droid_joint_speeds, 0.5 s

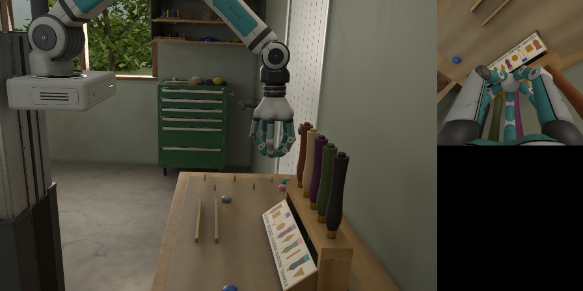R joints 9 45 89 -1 44 -9, 661 -103 1127, 4 -2 -100, 100 1 4, 28, tips 0 -22 146, 21 -7 146, 13 19 146, -13 18 146, -21 -7 145. Torso joints 938. Base. Camera 492 -1089 1418, 2 96 -27, 100 -1 3

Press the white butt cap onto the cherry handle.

[-0.23, 0.12, -0.74, -0.01, 0.63, 0.20, 0.91, 0.000, 0.000, 0.000, 0.000, 0.000, 0.000, 0.000, 0.000, 0.000, 0.000, 0.000, 0.000, 0.000, 0.000, 0.000, 0.000, 0.000, 0.000, 0.000]
